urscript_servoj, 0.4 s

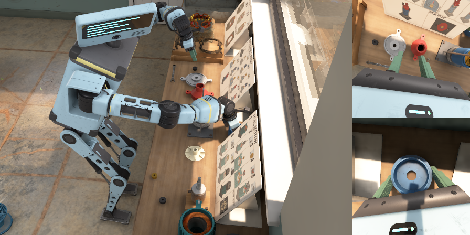R joints 105 3 -99 45 -100 54 26, 708 -31 25, 38 15 -91, 36 -93 -1, 96. L joints 111 66 -70 129 -100 97 67, 449 297 232, 34 4 -94, 11 -99 0, 43. Torso joints 419. Base. Camera 581 -1389 1360, -10 72 -68, 99 13 0
servoj([1.8407, 0.0567, -1.7344, 0.7793, -1.7436, 0.9368, 0.4488]) # right
rq_move(33) # right
servoj([1.9401, 1.1478, -1.2184, 2.2567, -1.7447, 1.6863, 1.1734]) # left
rq_move(155) # left
set_torso([0.419])
set_base([0.000, 0.000, 0.0000])

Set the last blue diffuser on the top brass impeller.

servoj([1.8905, 0.1071, -1.7206, 0.8835, -1.7337, 0.9721, 0.4412]) # right
rq_move(56) # right
servoj([1.9405, 1.1499, -1.2176, 2.2609, -1.7437, 1.6868, 1.1756]) # left
set_base([0.000, 0.000, 0.0001])
